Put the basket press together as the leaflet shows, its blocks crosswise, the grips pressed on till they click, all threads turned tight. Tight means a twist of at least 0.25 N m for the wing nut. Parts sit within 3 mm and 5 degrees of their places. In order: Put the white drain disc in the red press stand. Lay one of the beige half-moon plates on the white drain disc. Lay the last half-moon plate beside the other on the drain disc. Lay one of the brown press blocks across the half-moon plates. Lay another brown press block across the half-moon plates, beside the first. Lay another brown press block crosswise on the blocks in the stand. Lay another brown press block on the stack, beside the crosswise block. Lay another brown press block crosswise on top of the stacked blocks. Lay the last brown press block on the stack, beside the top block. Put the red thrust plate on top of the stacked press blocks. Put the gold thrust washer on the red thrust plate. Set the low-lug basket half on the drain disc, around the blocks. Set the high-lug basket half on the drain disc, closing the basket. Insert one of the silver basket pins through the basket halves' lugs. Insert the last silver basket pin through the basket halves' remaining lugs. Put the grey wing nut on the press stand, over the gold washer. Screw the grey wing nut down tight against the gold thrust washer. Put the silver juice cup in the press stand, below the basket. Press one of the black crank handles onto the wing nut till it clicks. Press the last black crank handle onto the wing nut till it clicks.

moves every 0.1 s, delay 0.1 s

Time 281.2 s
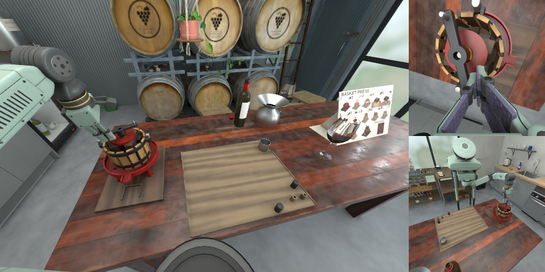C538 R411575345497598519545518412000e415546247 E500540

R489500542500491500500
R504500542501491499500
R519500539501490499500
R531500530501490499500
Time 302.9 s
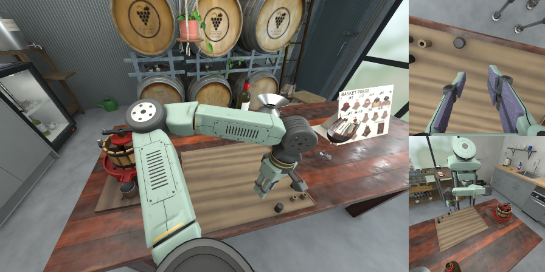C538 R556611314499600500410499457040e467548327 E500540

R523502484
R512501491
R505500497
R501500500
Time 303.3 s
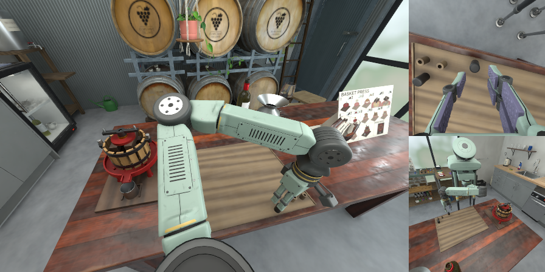C538 R567612307499600500411500455040e480546331 E500540

hold
hold
R502513500
R504526500
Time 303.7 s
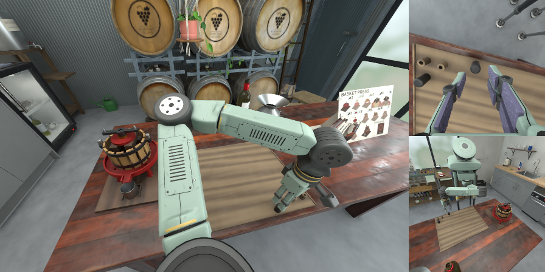C538 R567612307500600500411500455040e480546331 E500540

R503529500
R501523500
R499516500
R500511500
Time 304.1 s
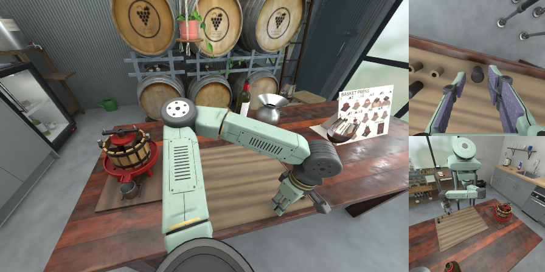C538 R568623307500600500411500455040e482551333 E500540

R500506500
hold
hold
R500499500500499500471
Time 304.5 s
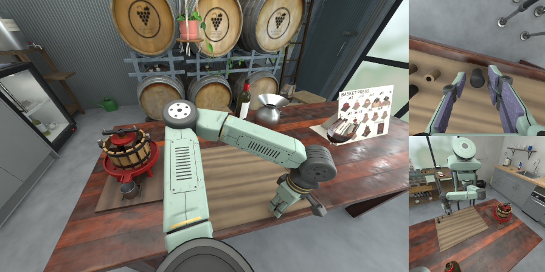C538 R568626307500600500411500455040e483552333 E500540

hold
hold
hold
hold
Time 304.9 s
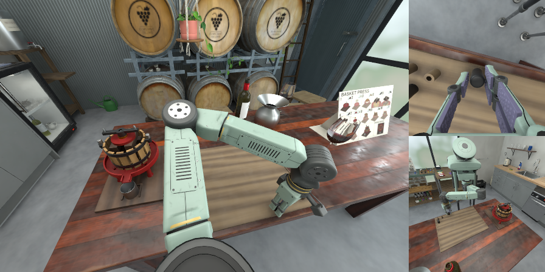C538 R568625307500600500411500454025e483552333 E500540

hold
hold
hold
hold
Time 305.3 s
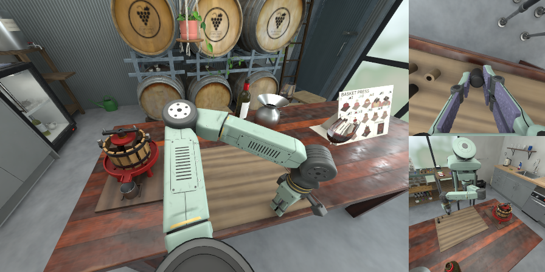C538 R568625307500600500411500454021e483552333 E500540

hold
R499484500
R494469502
R477467509501502501500
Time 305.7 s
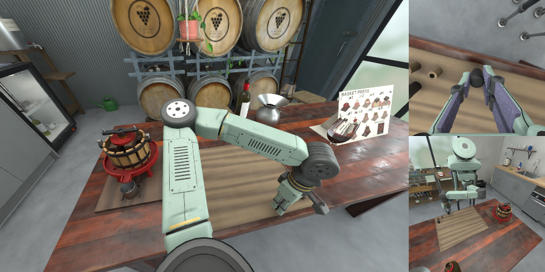C539 R568621307500600500411500454021e482551333 E500540

R459472516501503502500
R449475520501503502500
R446476520501503502500
R447477519501503502500
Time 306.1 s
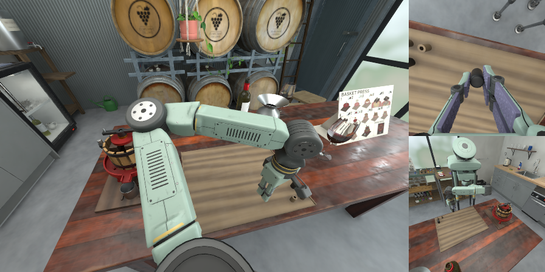C538 R551609313499600502410500457021e465547326 E500540

R447478520501503503500
R447478520501503503500
R447478520501504503500
R446477520501504502500e462503462
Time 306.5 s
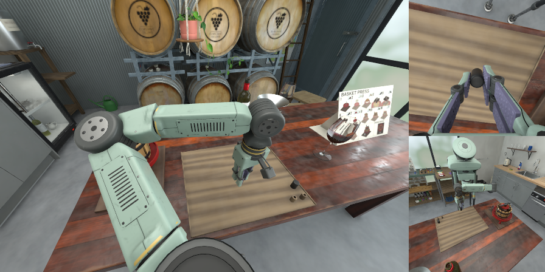C538 R528599321497600504408498462021e443549313 E500540

R447477520501503502500e467492457
R447477520502503502500e471493458
R447477520502503503500e476489457
R446477521502503502500e480491459
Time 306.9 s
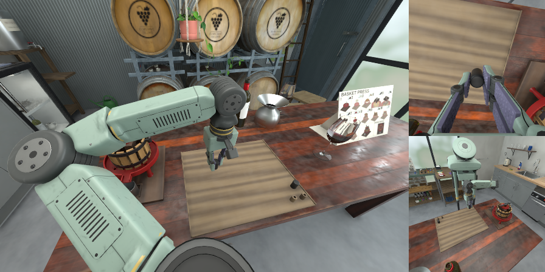C538 R506589330495600506406497466021e429549296 E500540

R448477520501503502500e485490463
R447477520502503502500e489489465
R447478520502503503500e491494472
R447477520502503502500e495489473
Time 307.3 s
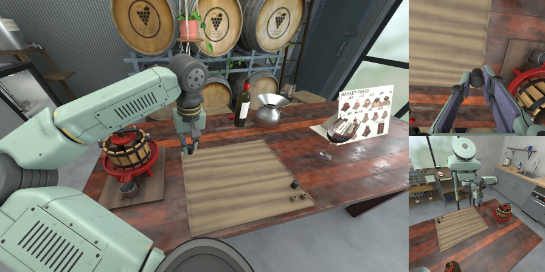C538 R484579338493599508405496470021e422545280 E500540

R448477520502503502500e498487476
R446477520502503502500e498493483
R447478520502503502500e498499492
R447478520502503502500
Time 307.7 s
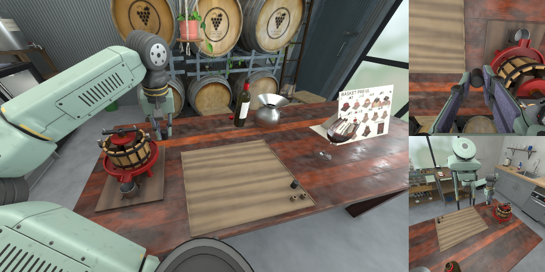C538 R461569346492599510403495475021e420542270 E500540

R448478520502503503500
R453482518502503502500
R459487516502503502500
R470491512
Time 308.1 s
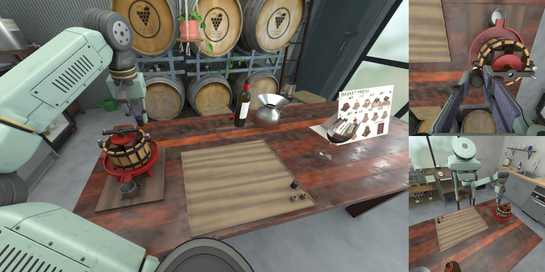C538 R440561353491599513402494479021e420542270 E500540

R481494508501501502500
R492497505
R497500502
hold
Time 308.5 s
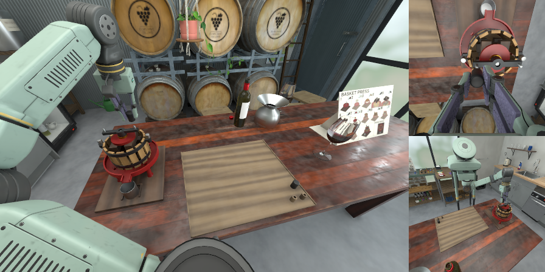C538 R433559356489598514402492480021e420542271 E500540

R500500500
R500500500499500499500
R499504501495500496500
R497508503492500494500
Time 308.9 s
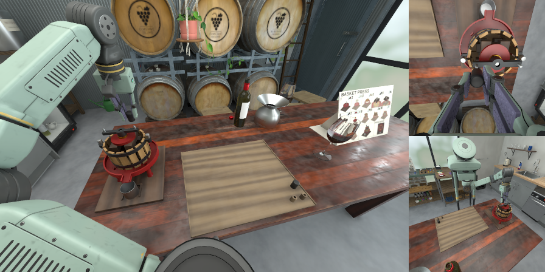C538 R433559356490599513402493481021e420542271 E500540

R497510503491500493500
R498510502492500494500
R499508501495499497500e502501505
R499507500e501499500
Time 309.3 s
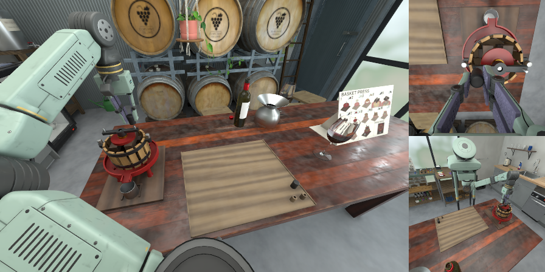C538 R432563357500600501402500481021e421543277 E500540

R500504500500500500500
R500501500
hold
hold
hold
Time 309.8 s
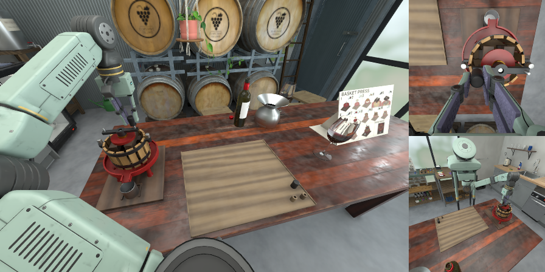C538 R432564357500600500402500480021e421543277 E500540

R500501501
R500502501
R500503501
R500505500
R500505500
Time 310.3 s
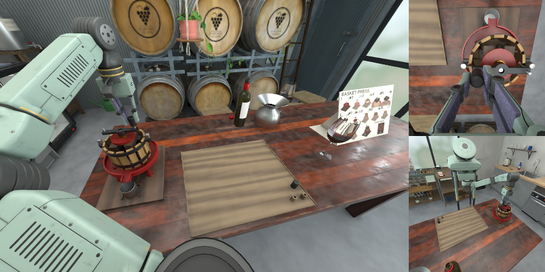C538 R432565358500600500402500481021e421543277 E500540

R500505500
R500505500
R500506500
R500505500e499498497
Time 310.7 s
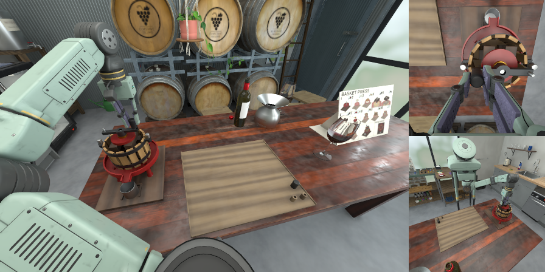C538 R432567358500600500402500481021e421545277 E500540

R500504500e500495496
hold
hold
R500500500
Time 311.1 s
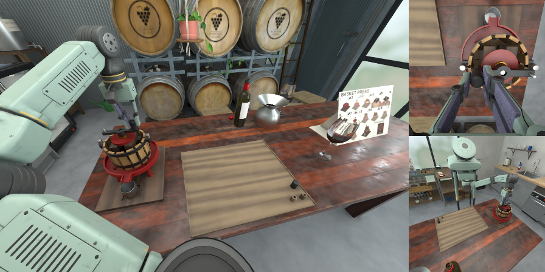C538 R432569358500600500402500480021e421544276 E500540

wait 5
R500503500
R500505500
R500507501
R500508501
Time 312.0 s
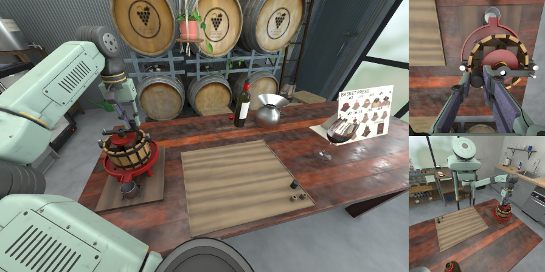C538 R432569358500600501402500481021e420544276 E500540

R500509501
R500510501
hold
R500509500
R500506500
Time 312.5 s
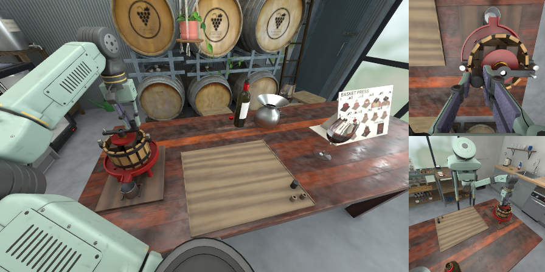C538 R432569358499600500402499480021e420544276 E500540

R500502500
R500500500
R500498500
R500497500
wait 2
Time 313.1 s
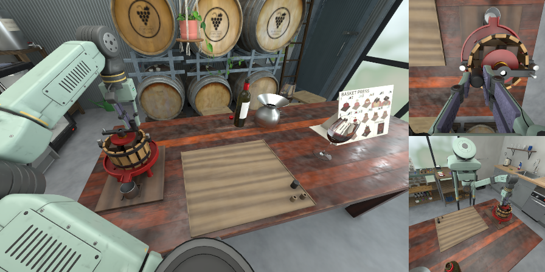C539 R432569358500600500402500480021e421544275 E500540

R500498500500500499512
R500497500
R500484500
R504472499500500500500
R521475497502498501500
